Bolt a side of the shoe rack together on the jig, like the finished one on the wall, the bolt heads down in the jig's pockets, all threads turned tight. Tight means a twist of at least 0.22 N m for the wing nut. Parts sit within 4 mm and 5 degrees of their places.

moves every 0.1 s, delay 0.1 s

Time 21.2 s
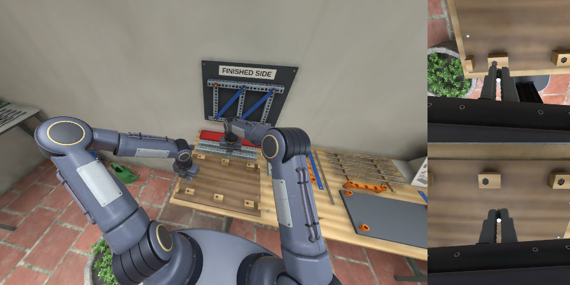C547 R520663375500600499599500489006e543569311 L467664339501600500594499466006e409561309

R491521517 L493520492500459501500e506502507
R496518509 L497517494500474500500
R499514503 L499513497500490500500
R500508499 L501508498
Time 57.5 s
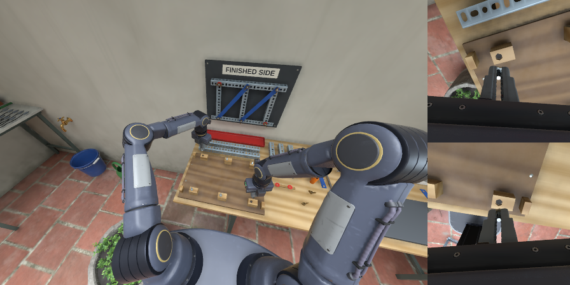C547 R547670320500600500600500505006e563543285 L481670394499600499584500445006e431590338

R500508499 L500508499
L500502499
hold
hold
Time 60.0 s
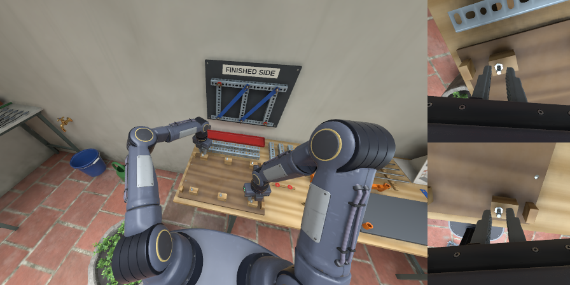C547 R547677319500600501600500503021e560548292 L481677394500600500585500448021e432594339

R522454498500506500500 L523452490500491500500e511478496
R539465497499507500500 L539464484500489500500e520483499
R553479496499508500500 L550480480500488500500
R559492495500508500500 L553492478500487500500
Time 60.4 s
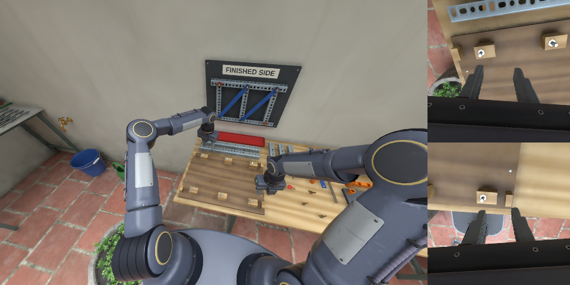C547 R559660319500600500600500494043e570539275 L493660390500600500592500460044e436585338

R560498495500508500500 L547498480500487500500
R560500495500508500500 L537499484500488499500
R559500495500508499500 L525499489500491499500
R557500495500508499500 L511500494500495500500e507504502
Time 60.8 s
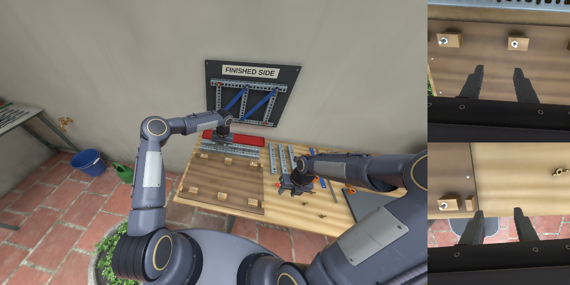C547 R584660317499600500598501482044e580540268 L511659382500600500597500478044e448582338

R548499496500508500500
R539499497500508500500
R524500498500506499500
R511500498
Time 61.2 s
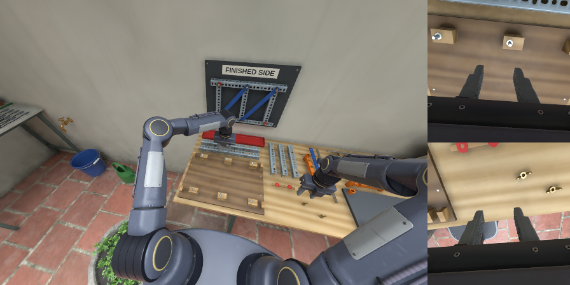C547 R603660316499600500596501471044e586542266 L513659382500600500598500480044e449583339

R502499499
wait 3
L499499499
R498499499 L498499499
hold
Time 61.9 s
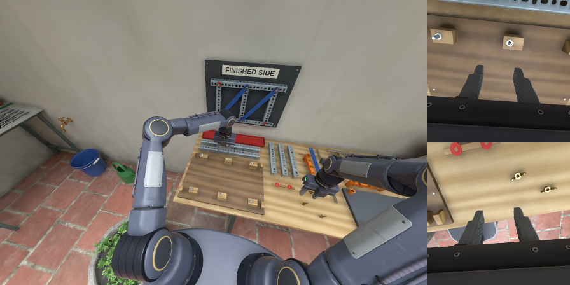C547 R605660316500600500595500470044e587542267 L513659382500600500598500480044e449583339

hold
hold
B501496500
B502485500
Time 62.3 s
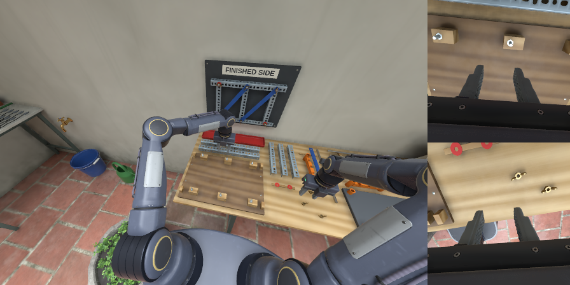C547 R605660316500600500595500470044e586542267 L512659382500600500598500480044e449583339

R500500500 B504470500
L502499499 B507456500
B508447500
B509445500
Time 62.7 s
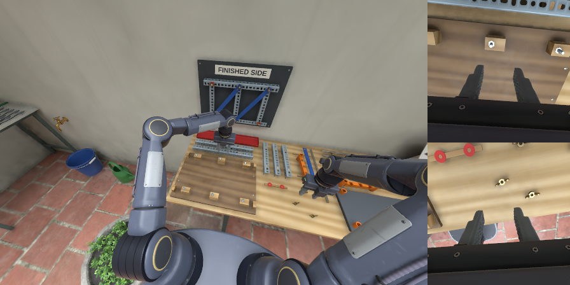C547 R605660316500600500595500470044e584542267 L513659382500600500598500480044e447583339

B508447500
B507454500
B505465500
B503480500
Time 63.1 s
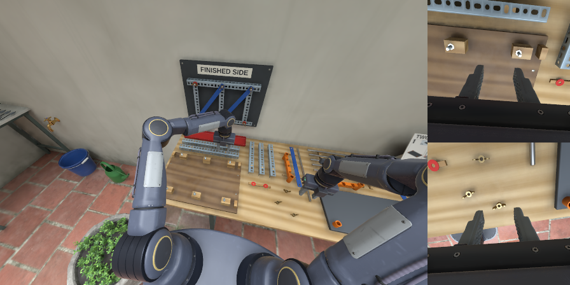C547 R604660316500600500595500470044e586542267 L512659382500600500598500480044e448583339

B502491500
R497498499 B506489500
B511476500
B517462500
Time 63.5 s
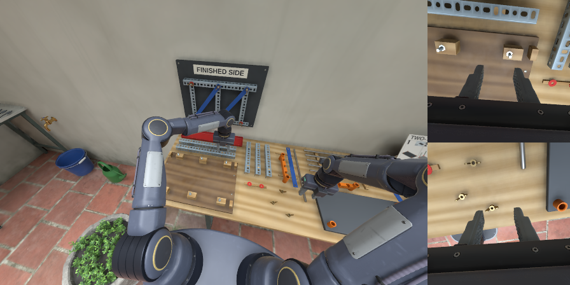C547 R605659316500600500595500470044e587542267 L513659382500600500598499480044e449583339

L506500499 B521452499
B524447499
B525447500
B522452500
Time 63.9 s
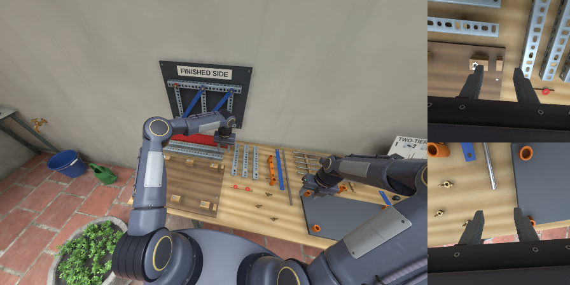C547 R605660316500600500595500470044e583542266 L512659382500600500598500480044e446583338

B519459500
B514469500
B508483499
hold
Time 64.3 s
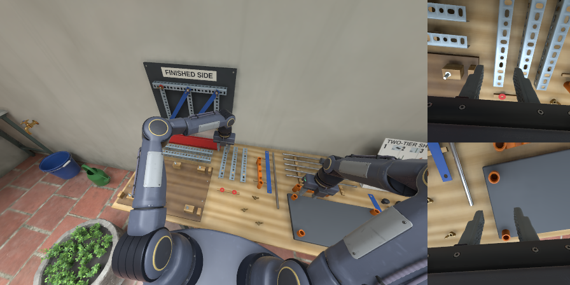C547 R604660316500600500595500470044e584542266 L512659382500600500598500480044e446583338

hold
hold
hold
hold
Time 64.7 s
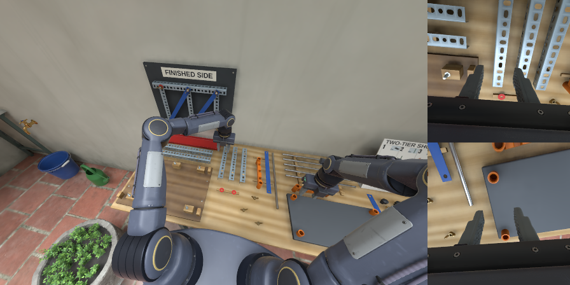C547 R605660316500600500595500470044e587542267 L512659382500600500598500480044e449583339

hold
hold
L500511503
L502524507
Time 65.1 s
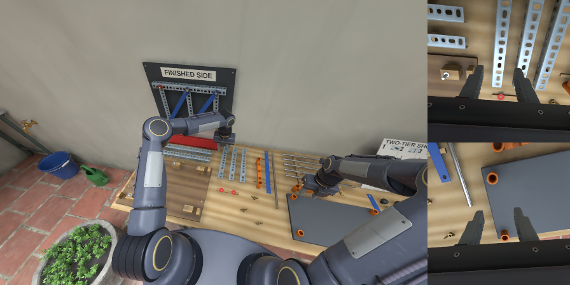C547 R605660316500600500595500470044e586542267 L512659382500600500598500480044e449583339

L503535509
L503539509
L501535505
L500527501e502518504
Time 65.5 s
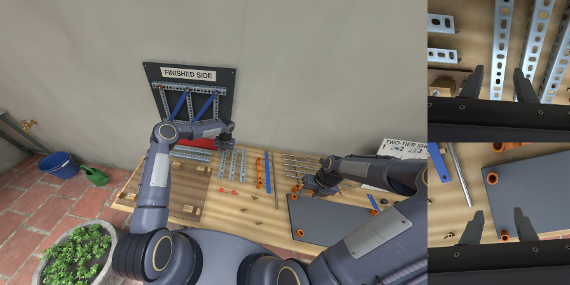C547 R605660316500600500595500470044e586542267 L514674386500600499598500480044e453591341

L499515500
hold
hold
hold
L500507499
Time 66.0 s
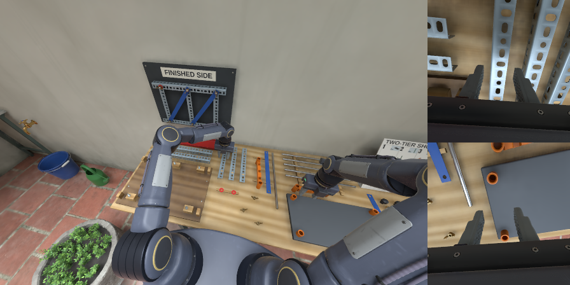C547 R605660316500600500595500470044e586542267 L514680386500600500598500480044e453596343

L500516499
L500520499
L499517499
L499514499
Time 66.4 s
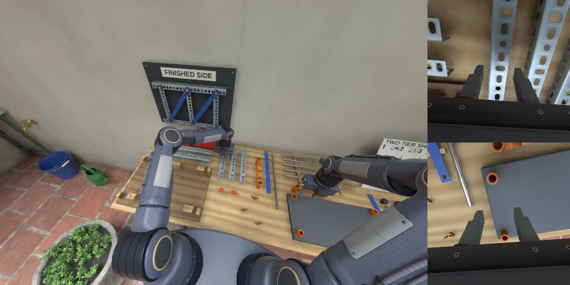C547 R605660316500600500595500470044e586542267 L514686386500600500598500480044e454599343

L499509499
L499504499
hold
hold
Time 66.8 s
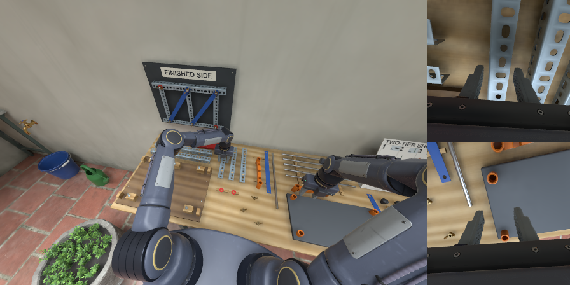C547 R605660316500600500595500470044e586542267 L514690386500600500598500480044e455601344

L499500499500500500460
L500500499500500500460
L500500499501500500460
L499499499501500499461
L499499499
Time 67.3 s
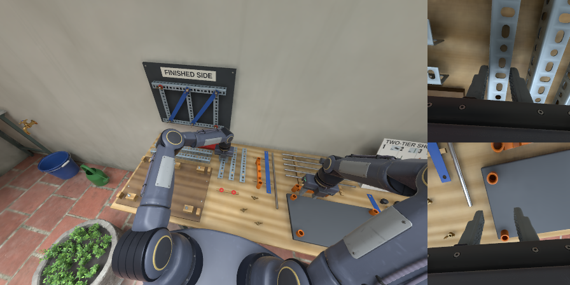C547 R605660316500600500595500470044e586542267 L514690386500600500598500480029e455601344

L499499499500500500500
hold
hold
hold
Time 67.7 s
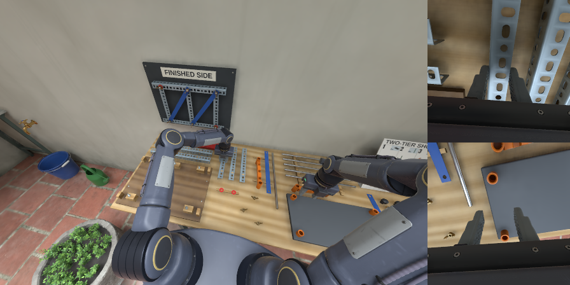C547 R605660316500600500595500470044e586542267 L514690386500600500598500480029e455601344

hold
L499484499
L498468499e495486498
L491455497e486477495
L479452494e476471492
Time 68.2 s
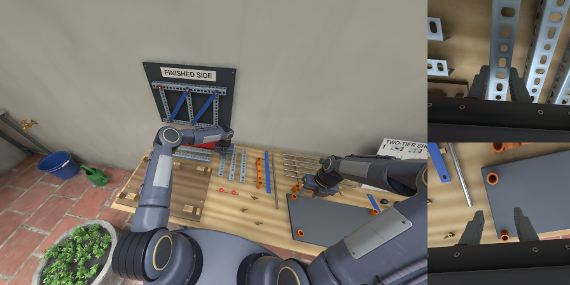C547 R605660316500600500595500470044e586542267 L513682386500600500598500480029e454598343

L460464490e462471489
L444481486e451476486
L434492484e446480482
L433497483e447483478
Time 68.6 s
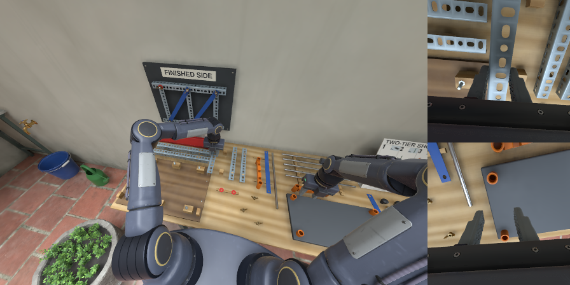C547 R605660316500600500595500470044e586542267 L495669381500600501598500480029e438586338

L435500483e453486476
L433500483e455486472
L433499483e458487470
L435499483e461489468
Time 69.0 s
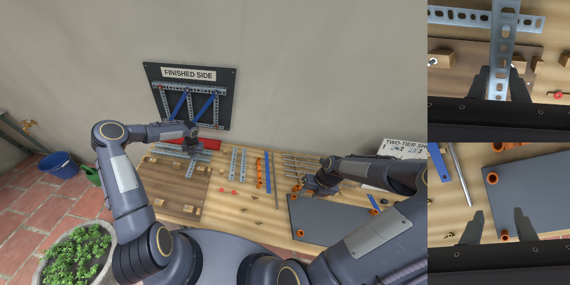C547 R605660316500600500595500470044e587542267 L467669375501600501598500480029e417578328

L435499483e465490467
L434500483e469490466
L436499484e473491466
L435499483e475493466
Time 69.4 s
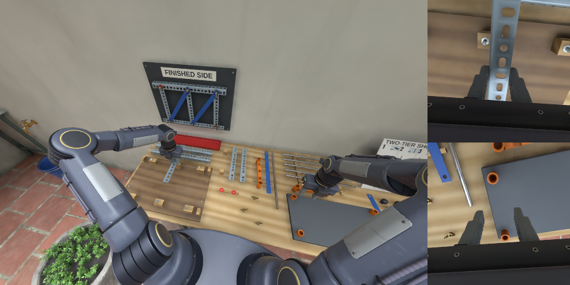C547 R605660316500600500595500470044e587542267 L443669369501600501598500480029e401573313

L435499483e478494466
L434499483e481496468
L435500483e483499470
L438501484
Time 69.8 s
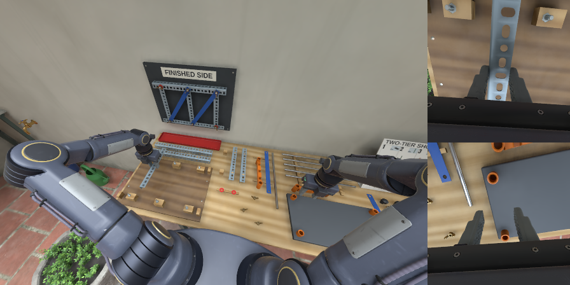C547 R605660316500600500595500470044e587542267 L415670362501600500598500480029e391571298

L450507487
L462514490
L481519495
L494519498
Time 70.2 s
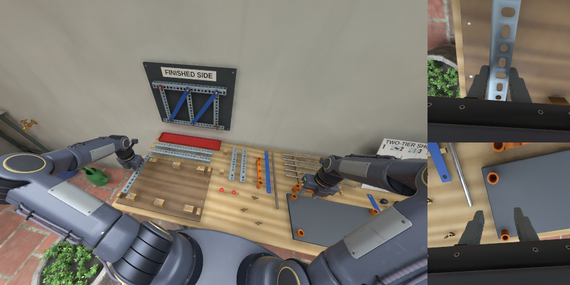C547 R605659316500600500595500470044e587542267 L393673357501600500598499480029e386573291

L501511499
hold
hold
hold
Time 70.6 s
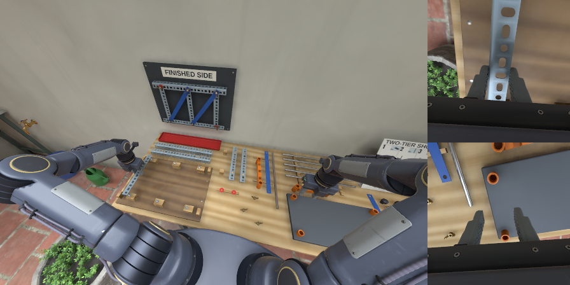C547 R605660316500600500595500470044e587542267 L391678357500600500598500480029e385576292

hold
hold
hold
L501498499
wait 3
L501503500
L501507500
L501508500
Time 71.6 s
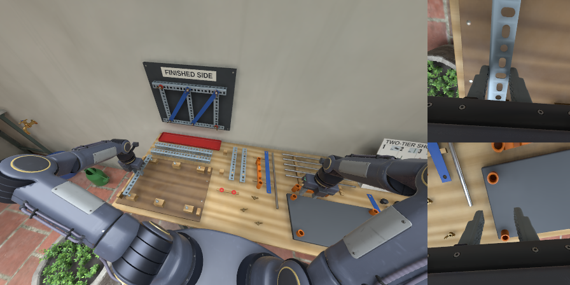C547 R605660316500600500595500470044e587542267 L391679357500600500598500480029e385576292

L501507499
L501505499e496507500
L500504499e496507500
L500504499e498505501
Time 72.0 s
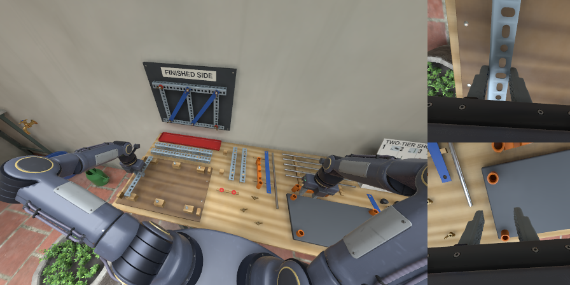C547 R605660316500600500595500470044e587542267 L392683357500600500598500480029e384579293

L500506499e499504502
L501506499e499504502
L500505499e499504502
L500505499e499504502
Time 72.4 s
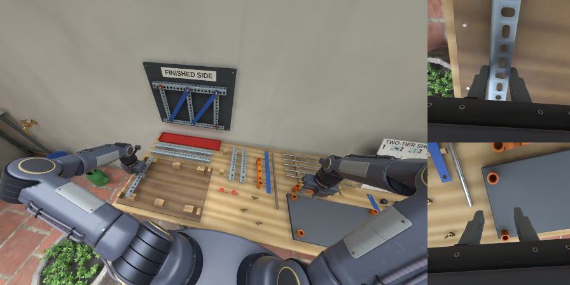C547 R605660316500600500595500470044e587542267 L391686357500600500598500480029e383581293

L501505499e499504502
L501503499e500502502
hold
hold
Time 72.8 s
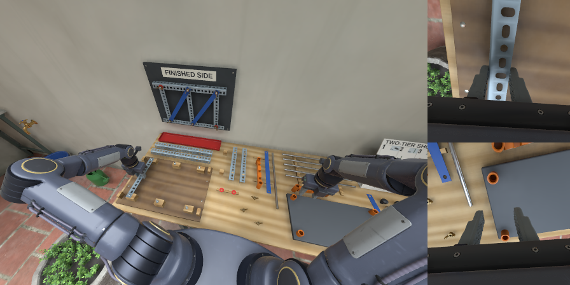C547 R605660316500600500595500470044e587542267 L391688357500600500598500480029e383582294

L500500499501500500515
hold
hold
hold
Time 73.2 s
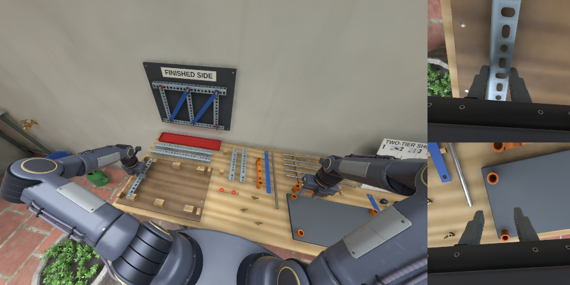C547 R605660316500600500595500470044e587542267 L391688357500600501598500480034e383582294

hold
hold
L501496499
L501482499
L504467500
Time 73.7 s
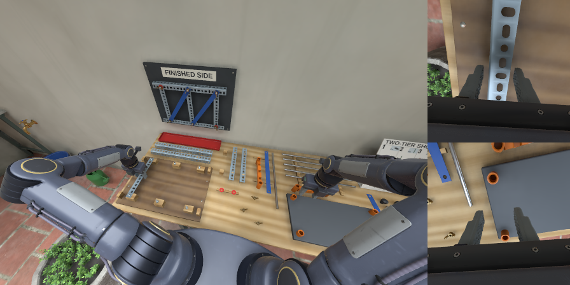C547 R605660316500600500595500470044e587542267 L391687357500600501598500480044e383582294

L519459503
L537462506
L554476510e516487514
L563490511e515497523
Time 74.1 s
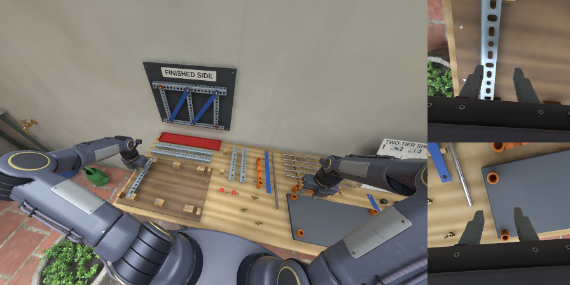C547 R605660316500600500595500470044e587542267 L399673359500600501598500480044e388571293

L565498511e516502529
L567499512e520503533
L568499512e523506535
L566499511e525508535
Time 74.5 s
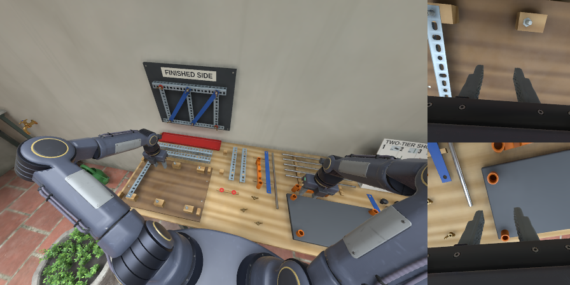C547 R605660316500600500595500470044e587542267 L423670363500600501598500480044e395571304

L566499511e528510536
L567499512e532511537
L566499512e536512536
L566499512e539514534
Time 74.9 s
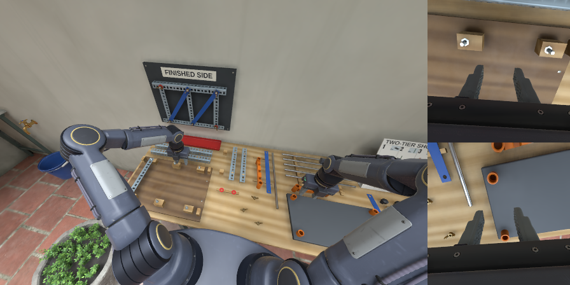C547 R605660316500600500595500470044e587542267 L456670369500600501598500480044e407574319

L568499512
L567499512
L567499512
L566499512e551518522
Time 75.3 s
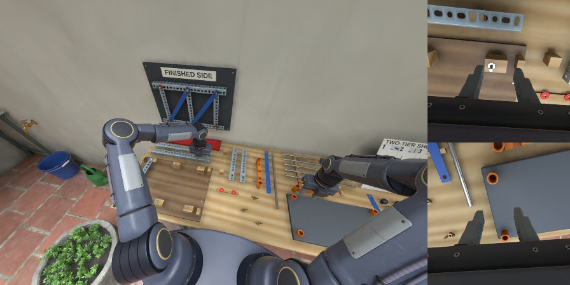C547 R605660316500600500595500470044e587542267 L484670374500600501598500480044e425580332

L567499511e554521519
L565500511500500500500
L564504511
L558510510
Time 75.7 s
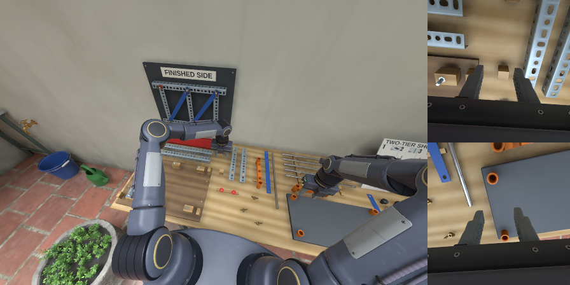C547 R605660316500600500595500470044e586542267 L513670379500600500598500480044e449587340

L537520507
L517526504500500499500
L503519502
hold
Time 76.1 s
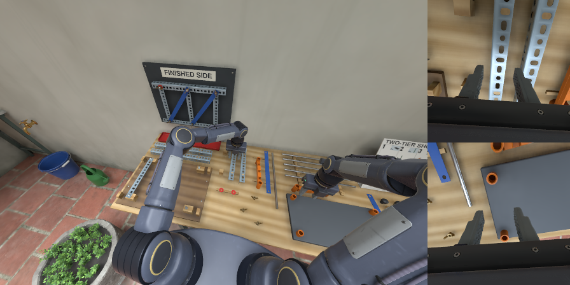C547 R604660316500600500595500470044e586542267 L530678383500600500598500480044e467597342

L498500499
hold
hold
hold
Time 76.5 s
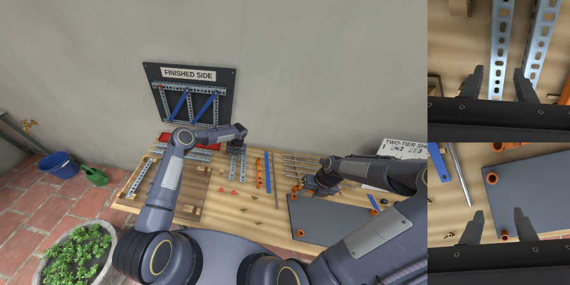C547 R605660316500600500595500470044e586542267 L530680383500600500598500480044e467598342

L498499500
hold
L498499499
Le498504501
hold
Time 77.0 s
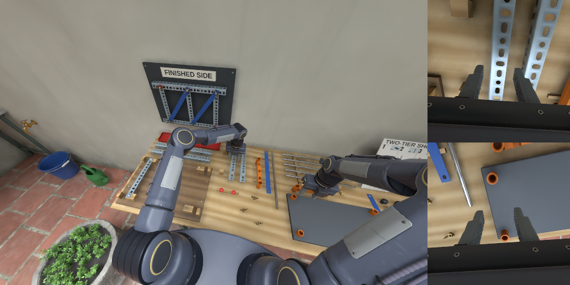C547 R605660316500600500595500470044e586542267 L530680383500600500598500480044e467598342

hold
L499508499
L499516499
L499520499
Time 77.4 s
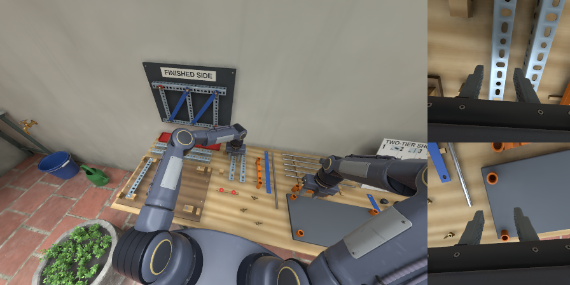C547 R605660316500600500595500470044e586542267 L530682383500600500598500480044e466599342

L499518499
L499515499
L500510499
L500505499
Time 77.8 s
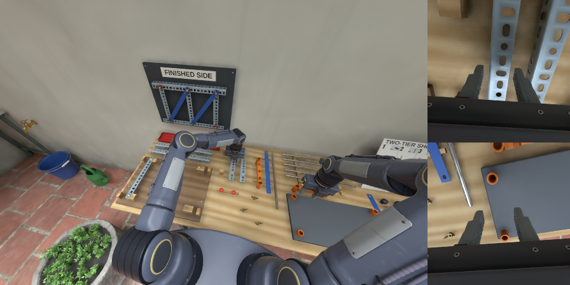C547 R605660316500600500595500470044e586542267 L530690383500600500598500480044e467603343

hold
L499499500
L499499500500500500460
L499499499500500500460
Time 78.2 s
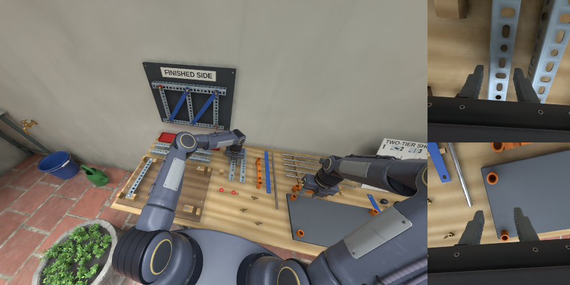C547 R605660316500600500595500470044e586542267 L530690383500600500598500480044e468604343

L499500499500501500460
L499500499500500500464
hold
hold
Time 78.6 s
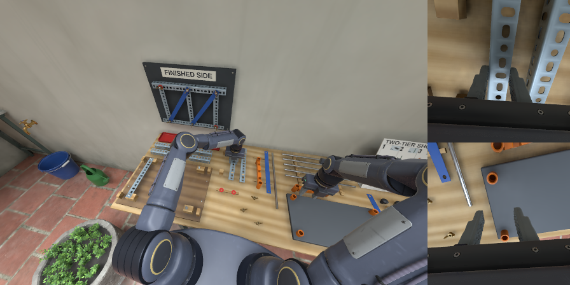C547 R605660316500600500595500470044e586542267 L530690383500600500598500480029e468604343

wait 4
L499486499
L498471499
L492455497e486475498
L483452493e477471497
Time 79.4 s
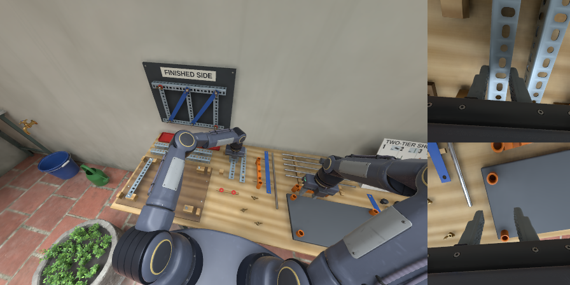C547 R605660316500600500595500470044e586542267 L529685383500600500598500480029e467601342

L465463488e460469495
L449478482e449471493
L440490479e443476490
L438497478e445479486
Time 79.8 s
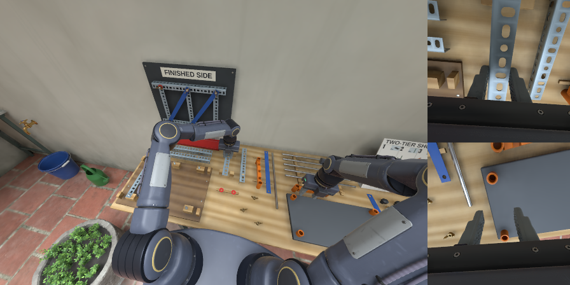C547 R605660316500600500595500470044e586542267 L516670378500600500598500480029e451587340

L437499478e446481482
L439499479e450483479
L438500478e452483475
L438500478e456484472
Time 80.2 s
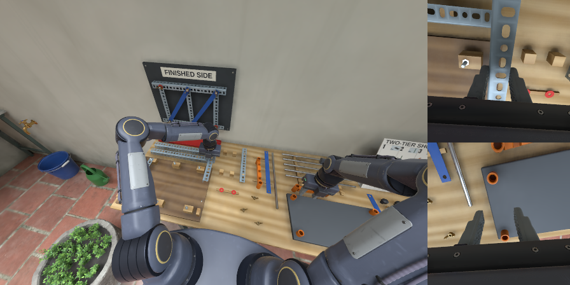C547 R605660316500600500595500470044e586542267 L490669369500600500598500480029e428579333

L439499478e459485469
L440499479e463485466
L439499478e466485463
L439499478e469485461
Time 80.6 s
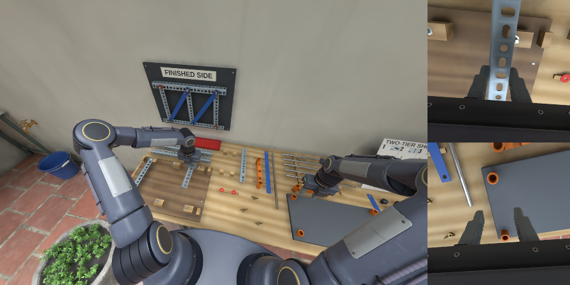C547 R605660316500600500595500470044e587542267 L464669361500600500598500480029e410571319

L441500479e474486462
L444502480e479489464
L455508484e484496475
L468515488
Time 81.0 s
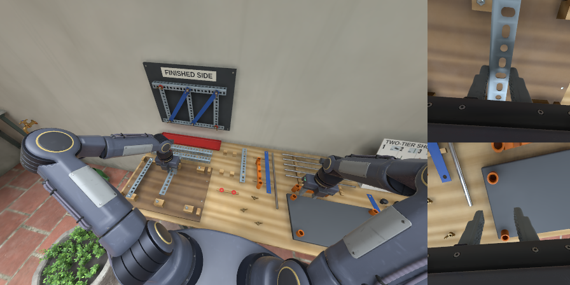C547 R605660316500600500595500470044e587542267 L439670352500600500598500480029e398566303

L483519493
L494518497
L500510499
hold
